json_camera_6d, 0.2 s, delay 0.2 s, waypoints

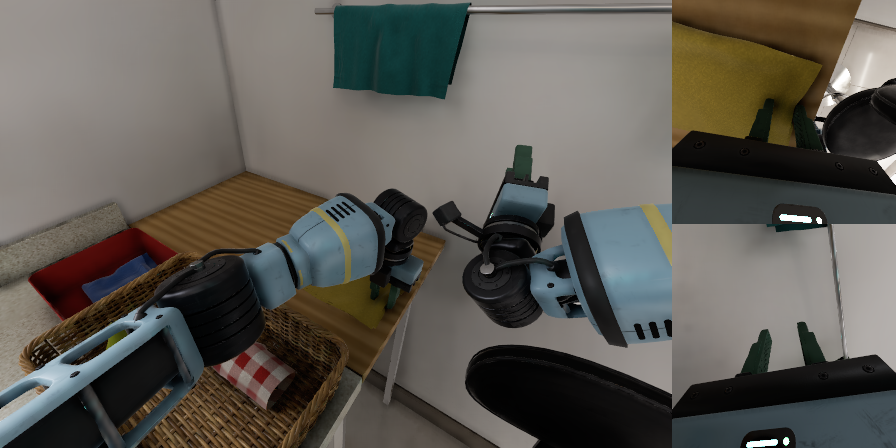R 274 -89 450, 38 -79 48, -16 -57 -81, 36. L 98 153 619, -3 81 59, 80 37 -46, 28. Base. Head 10 35. Camera 1393, 0 -82 -57
{"right": {"position": [0.274, -0.089, 0.450], "rotation": [-0.912, -0.228, 0.340, -0.160, -0.566, -0.809], "gripper": 0.036}, "left": {"position": [0.098, 0.153, 0.619], "rotation": [0.593, -0.464, 0.659, 0.805, 0.369, -0.464], "gripper": 0.028}, "base": [0.000, 0.000, 0.000], "head": [0.173, 0.610]}

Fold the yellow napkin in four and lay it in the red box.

{"right": {"position": [0.274, -0.090, 0.450], "rotation": [-0.912, -0.228, 0.340, -0.160, -0.566, -0.808], "gripper": 0.036}, "left": {"position": [0.094, 0.152, 0.624], "rotation": [0.589, -0.467, 0.659, 0.808, 0.368, -0.461], "gripper": 0.016}, "base": [0.000, 0.000, 0.000], "head": [0.172, 0.607]}
